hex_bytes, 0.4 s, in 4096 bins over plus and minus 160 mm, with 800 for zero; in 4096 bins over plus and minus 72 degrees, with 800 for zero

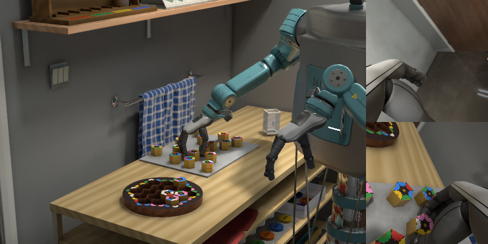R 40 728 2013, 0 100 0, -99 0 -14, 35, tips 15 21 124, 21 71 125, 4 71 125. L 246 508 1298, 0 100 0, 89 0 46, 96, tips 15 12 123, 21 -106 124, 4 -106 125. Base. Camera 767, 0 29 96, 100 0 0

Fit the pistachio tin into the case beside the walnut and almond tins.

8018046C1800800800D3080F8E07C08027657DB80F7A27E6800800800800800800000800800800800800800800800800800800800
